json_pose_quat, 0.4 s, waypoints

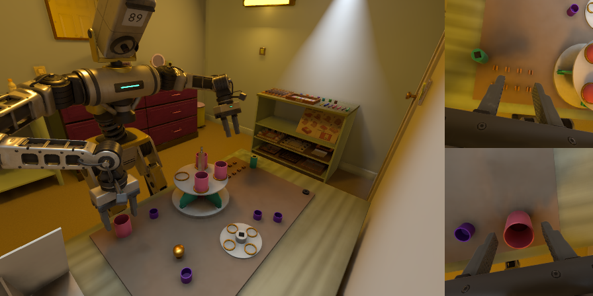R 393 -248 65, 0 0 -100, -7 -100 0, 66. L 428 249 193, 42 -7 -91, -15 -99 0, 42. Base. Camera 883 -454 547, -52 72 -46, 79 61 6
{"right": {"position": [0.393, -0.248, 0.065], "rotation": [0.002, 0.999, -0.033, -0.001], "gripper": 0.066}, "left": {"position": [0.428, 0.249, 0.193], "rotation": [0.017, 0.974, -0.074, 0.215], "gripper": 0.042}, "base": [0.000, 0.000, 0.000]}

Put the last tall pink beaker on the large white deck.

{"right": {"position": [0.393, -0.248, 0.051], "rotation": [0.002, 0.999, -0.033, 0.000]}, "left": {"position": [0.428, 0.249, 0.192]}}
